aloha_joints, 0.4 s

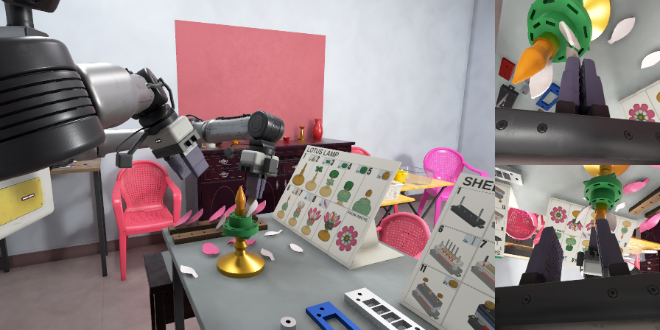R joints 105 20 -84 117 78 -84 46, 456 32 1059, 47 23 -85, -73 64 -23, 38. L joints 93 36 -86 80 107 -95 2, 583 191 966, -18 -20 -96, 66 70 -27, 3. Torso joints 223. Base. Camera 580 -598 1178, -2 98 -17, 100 2 0
[1.623, 0.626, -1.509, 1.397, 1.868, -1.657, 0.040, 0.04, 1.832, 0.348, -1.467, 2.034, 1.355, -1.460, 0.811, 0.40, 0.223, 0.000, 0.000, 0.000]

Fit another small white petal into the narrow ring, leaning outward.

[1.621, 0.629, -1.505, 1.399, 1.870, -1.654, 0.037, 0.20, 1.832, 0.349, -1.467, 2.034, 1.355, -1.460, 0.811, 0.40, 0.223, 0.000, 0.000, 0.000]
